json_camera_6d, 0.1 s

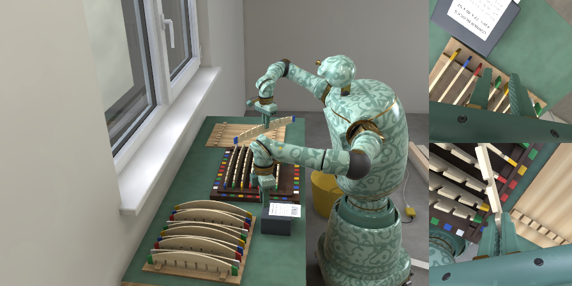R 250 -84 1993, 6 89 46, -56 -35 75, 5. L 174 203 1428, 7 89 44, 20 42 -89, 25. Base. Camera 1001, -6 -89 -45
{"right": {"position": [0.250, -0.084, 1.993], "rotation": [-0.828, 0.299, -0.474, -0.557, -0.350, 0.753], "gripper": 0.005}, "left": {"position": [0.174, 0.203, 1.428], "rotation": [0.978, -0.150, 0.145, 0.196, 0.422, -0.885], "gripper": 0.025}, "base": [0.000, 0.000, 0.000]}

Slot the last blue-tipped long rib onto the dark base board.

{"right": {"position": [0.266, -0.063, 1.950], "rotation": [-0.718, 0.348, -0.602, -0.693, -0.290, 0.660], "gripper": 0.000}, "left": {"position": [0.174, 0.202, 1.428], "rotation": [0.978, -0.150, 0.145, 0.196, 0.422, -0.885], "gripper": 0.025}, "base": [0.000, 0.000, 0.000]}
